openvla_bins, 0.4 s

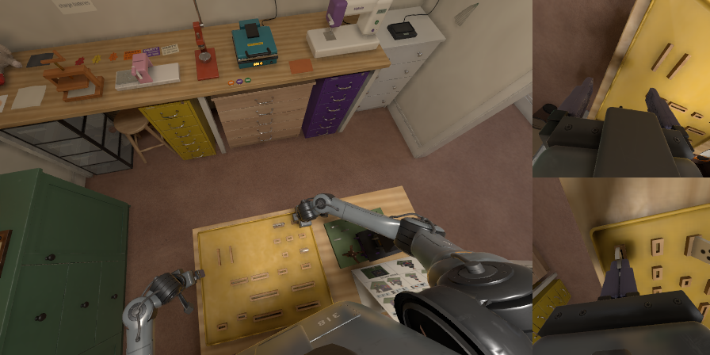R 164 206 967, 0 36 93, 20 92 -35, 6. L -308 415 796, 0 36 93, 89 -42 16, 93. Base. Head -23 69. Camera 1050, 0 -36 -93

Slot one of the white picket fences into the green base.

191 115 112 128 127 125 0 128 128 128 128 128 128 254 128 128 128 128 128
